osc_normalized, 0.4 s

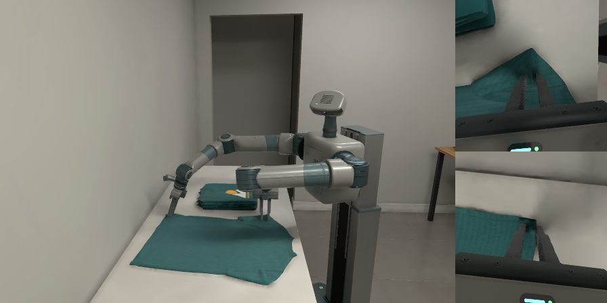R 796 -313 18, 32 -12 -94, -36 -93 0, 26. L 318 -132 23, -1 -3 -100, -93 36 0, 22. Base. Camera 859 1348 819, -22 -94 -27, -97 23 -1

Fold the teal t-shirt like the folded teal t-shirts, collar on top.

[0.013, 0.044, 0.000, 0.000, -0.001, 0.000, 0.82, 0.007, -0.005, 0.001, 0.003, 0.002, 0.000, 0.88, 0.000, 0.000, 0.000]
